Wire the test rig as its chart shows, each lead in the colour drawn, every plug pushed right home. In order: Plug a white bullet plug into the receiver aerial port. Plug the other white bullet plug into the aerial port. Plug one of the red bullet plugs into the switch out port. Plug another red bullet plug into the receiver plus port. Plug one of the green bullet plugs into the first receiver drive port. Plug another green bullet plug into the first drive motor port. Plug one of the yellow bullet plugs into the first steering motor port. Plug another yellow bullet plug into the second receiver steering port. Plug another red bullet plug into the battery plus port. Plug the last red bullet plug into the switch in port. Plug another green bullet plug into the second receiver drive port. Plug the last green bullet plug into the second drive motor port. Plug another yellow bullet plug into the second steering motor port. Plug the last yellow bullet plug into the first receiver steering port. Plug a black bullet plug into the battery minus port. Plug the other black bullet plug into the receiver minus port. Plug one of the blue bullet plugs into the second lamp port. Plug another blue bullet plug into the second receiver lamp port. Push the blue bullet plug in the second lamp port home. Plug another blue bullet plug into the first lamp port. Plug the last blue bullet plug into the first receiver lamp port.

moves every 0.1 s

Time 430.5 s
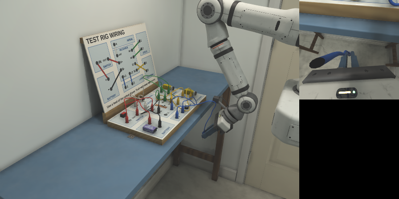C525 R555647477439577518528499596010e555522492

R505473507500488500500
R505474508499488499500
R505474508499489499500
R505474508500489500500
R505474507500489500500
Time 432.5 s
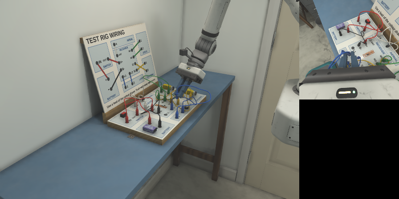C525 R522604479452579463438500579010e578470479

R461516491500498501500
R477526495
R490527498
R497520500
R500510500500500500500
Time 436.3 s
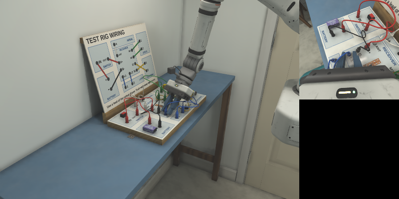C525 R514621477452579462437499578022e565486482

hold
R503496502
R506491505
R512483510
R518474515
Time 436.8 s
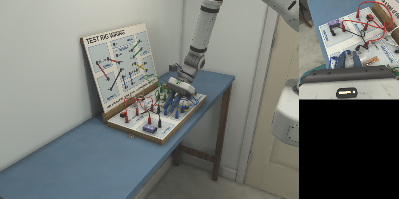C525 R516618479452579462438499578022e567483483

R520466517
R519461516
R514458512
R508454507
R503452502
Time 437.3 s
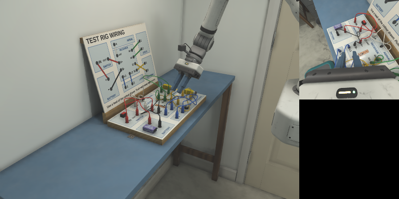C525 R524598486451579462438499578022e581468480

R501453500
R501460500
R500470500
R500482500
hold
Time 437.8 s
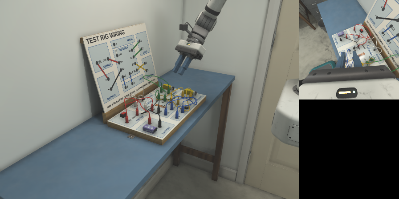C525 R524581486451579462438499578022e591458472

R500498500
hold
hold
hold
hold
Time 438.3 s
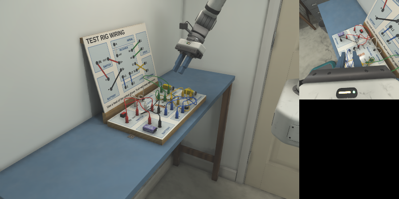C525 R524580486451579462438499578022e591457471

hold
hold
hold
hold
hold
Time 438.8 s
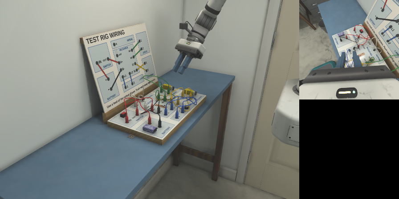C525 R524580486451579462438499578022e591457471

done
